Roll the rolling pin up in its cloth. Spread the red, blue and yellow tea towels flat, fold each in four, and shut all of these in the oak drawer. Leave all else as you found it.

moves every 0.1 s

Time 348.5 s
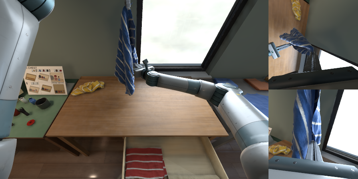C545 R501602421465521591593500536002e602585324 L491516424501579561467442575003e435498327 E500545

R506495497500498497500 L496499498500504503500
R511492496499498494500 L494500497500507506500
R514490495498497493500 L492500497500510508500
R519487494498496490500 L490501497500513510500
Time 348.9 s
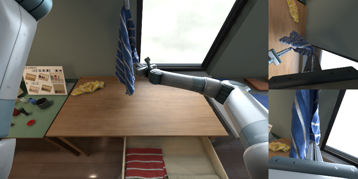C545 R505600420464524590592494539002e605581324 L489516424500579561478440577003e434498327 E500545

R521485494498496488500 L488501497500515511500
R523484494498495487500e521458498 L488502496500516512500
R522483494498495487500 L487502496500517513500
R523481494497495487500 L486503497500517513500
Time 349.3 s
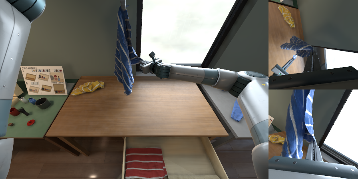C545 R513595418463532587588482544002e613568323 L485517423501579561502439579003e429498327 E500545

R521480494497495487500 L487503497500517513500e489501499
R520479495497495486500 L486503497500517513500
R519479496498496486500 L486502496500517514500
R517478497498496486500 L486503496500517514500
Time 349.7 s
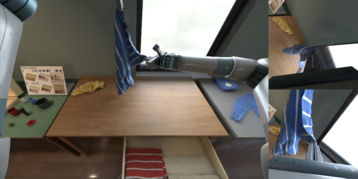C545 R520588417464540584581469549002e618553321 L481518423501579561528441576003e424498327 E500545

R517477498497495487500 L486503497500517513500
R517475499497495487500 L486504497500517513500
R517473499497495487500e500454494 L486505497500517513500
R516471498498495486500 L485505497501517513500
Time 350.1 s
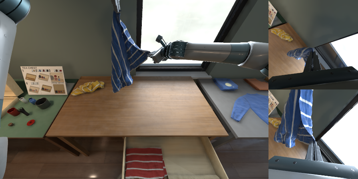C545 R526580417466549581573459555002e621539318 L476520422501579561552448567003e419499326 E500545

R516469499498495486500 L485506497500517513500
R516469499498496486500 L484506497500517513500
R515468500497496486500 L485506497500517513500
R514468500497496487500 L485507497500517513500
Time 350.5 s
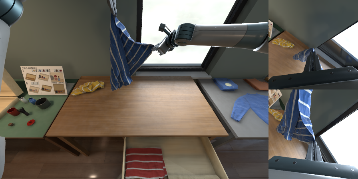C545 R532569417470556577562450560002e620524315 L471522422501579561572457554003e414501326 E500545

R513468500497495487500e490463493 L486507497500517513500
R512468500498495487500e490468494 L486507497500517513500
R511469500498495486500 L487506497500517513500
R509470499498495486500 L487505497500517513500
